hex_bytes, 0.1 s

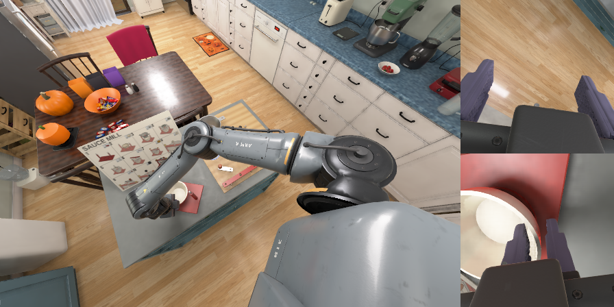R -272 791 116, -1 99 17, 10 17 -98, 22. L -369 410 -291, 0 100 0, 45 0 89, 94. Base. Head -63 63. Camera 1741, 0 89 45, 100 0 0

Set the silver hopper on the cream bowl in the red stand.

801801790800800800C43800800800800800800000800800800800800
